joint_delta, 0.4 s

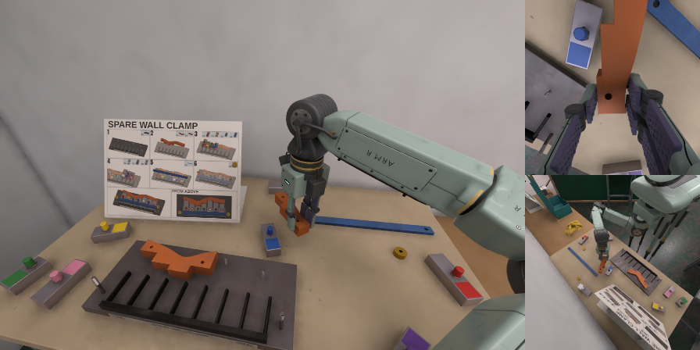R joints 52 108 -69 113 -64 101 21, 626 65 114, 0 0 -100, 72 -70 0, 32. Torso joints 579. Base. Camera 241 28 480, 80 27 -54, 32 -95 0

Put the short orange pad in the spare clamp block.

R478484554596534508299468
